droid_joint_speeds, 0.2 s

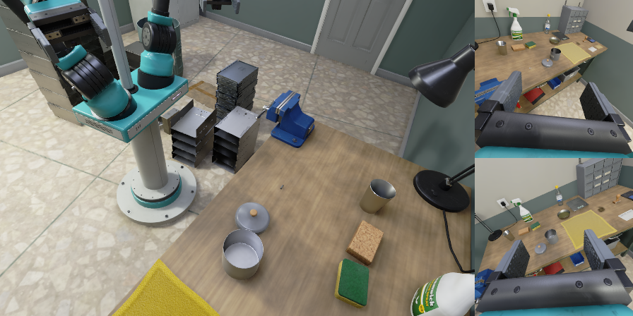R joints 14 -23 117 91 -12 77, 402 -464 440, 90 -38 -21, -41 -91 -9, 88. L joints -28 -2 118 81 17 78, 445 20 400, 61 -76 -22, -78 -63 3, 94. Camera 861 -778 665, -24 64 -73, 90 43 8

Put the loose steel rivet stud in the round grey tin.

[-0.51, 0.36, 0.14, -1.12, -0.52, 1.17, 0.12, 0.00, 0.00, 0.00, 0.00, 0.00, 0.00, 0.00]
